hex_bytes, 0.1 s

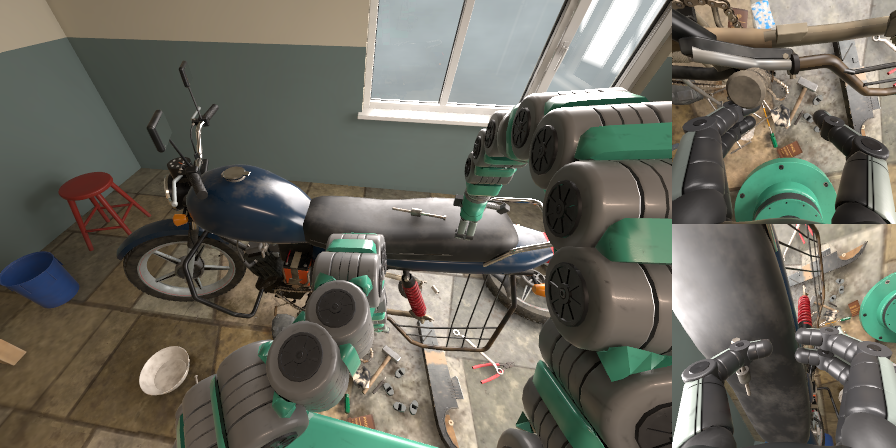R 373 569 574, 12 98 18, -32 21 -93, 22, tips 0 -20 130, 12 19 131, -12 19 131. L 143 1047 503, 13 93 34, 94 -1 -33, 61, tips 0 41 145, 12 -33 146, -12 -40 147. Camera 1496, 0 69 72, 100 0 0

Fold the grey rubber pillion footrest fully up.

800800800800800800D398008008008008008008008008008008008008078027F8836800800800800800800800800800
